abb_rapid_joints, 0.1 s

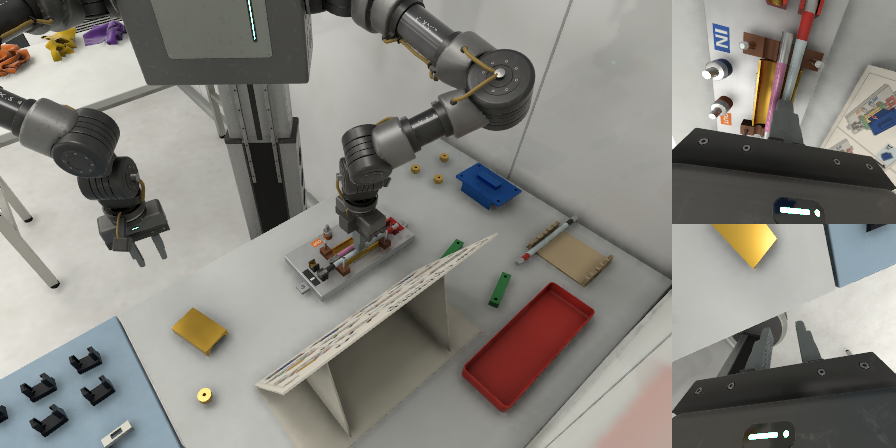R joints 96 15 -123 112 -59 -5 -24, 441 -138 123, 0 0 -100, 46 -89 0, 32. L joints 77 44 -115 125 -66 -26 116, 353 285 56, 0 0 -100, 78 63 0, 0. Torso joints 883. Base. Camera 980 262 797, -68 -3 -73, -2 100 -2
T_ROB_R: MoveAbsJ [96.5,15.4,-123.2,112.2,-58.6,-5.3,-24.2], vmax, fine, tool0;
T_ROB_R: g_MoveTo 32.5;
T_ROB_L: MoveAbsJ [77.3,44.0,-114.8,124.5,-66.3,-26.0,116.0], vmax, fine, tool0;
T_ROB_L: g_MoveTo 0.0;
Set_torso [882.5];
Set_base [0.0,0.0,0.0];

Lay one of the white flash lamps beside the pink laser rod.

T_ROB_L: MoveAbsJ [77.9,44.0,-114.6,125.1,-66.8,-25.6,116.7], vmax, fine, tool0;
